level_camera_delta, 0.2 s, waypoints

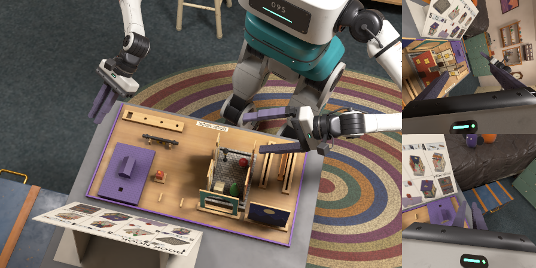R -344 1337 785, -53 67 -52, -69 0 72, 18. L 126 1253 675, -91 41 12, -37 -90 24, 128. Base. Camera 1550, -2 88 48, 100 2 0

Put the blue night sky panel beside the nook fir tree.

R500500500500500500500 L515520483461507486500 B500500500
